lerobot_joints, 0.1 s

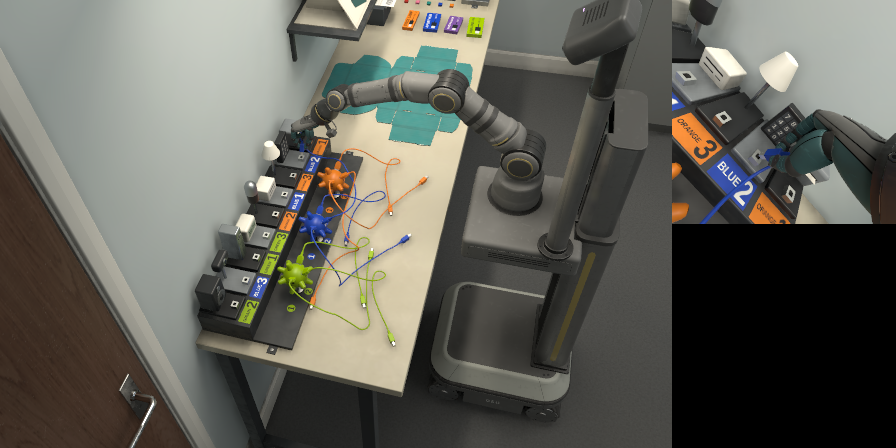R joints 4 45 -3 69 23 25 -28, 685 -22 134, 10 2 -99, 99 10 10, 1, tips 12 29 105, 13 49 105, 6 37 55. Torso joints 573. Base. Camera 105 1312 1491, 23 -60 -77, -96 -27 -7
{"j1.pos": 3.8, "j2.pos": 44.7, "j3.pos": -2.9, "j4.pos": 69.4, "j5.pos": 23.5, "j6.pos": 25.4, "j7.pos": -28.5, "grip.pos": 2, "thumb_x.pos": 12.4, "thumb_y.pos": 29.2, "thumb_z.pos": 104.5, "index_x.pos": 13.2, "index_y.pos": 49.4, "index_z.pos": 105.2, "middle_x.pos": 5.8, "middle_y.pos": 37.0, "middle_z.pos": 54.5, "t1.pos": 573.4, "forward.pos": 0.0, "left.pos": 0.0, "turn_left.pos": 0.0}

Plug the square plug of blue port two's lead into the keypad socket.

{"j1.pos": -1.2, "j2.pos": 43.2, "j3.pos": -7.9, "j4.pos": 73.7, "j5.pos": 22.8, "j6.pos": 19.7, "j7.pos": -21.3, "grip.pos": 0, "thumb_x.pos": 13.7, "thumb_y.pos": 36.7, "thumb_z.pos": 102.3, "index_x.pos": 14.4, "index_y.pos": 41.8, "index_z.pos": 102.6, "middle_x.pos": 5.7, "middle_y.pos": 37.0, "middle_z.pos": 55.0, "t1.pos": 573.4, "forward.pos": 0.0, "left.pos": 0.1, "turn_left.pos": 0.0}
